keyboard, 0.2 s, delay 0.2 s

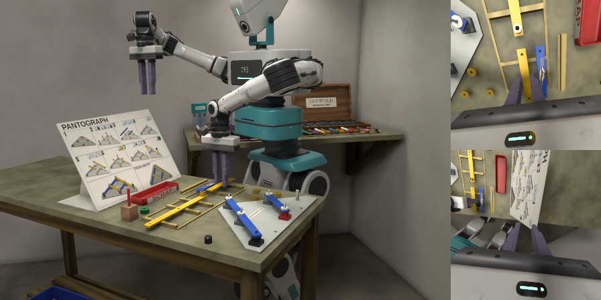R -294 97 1497, 0 100 0, -84 0 54, 31. L -22 405 1307, 0 100 0, -86 0 52, 20. Base. Camera 435, 0 22 98, 100 2 0

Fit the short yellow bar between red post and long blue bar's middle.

L> d12 r23 s30 e4 x20
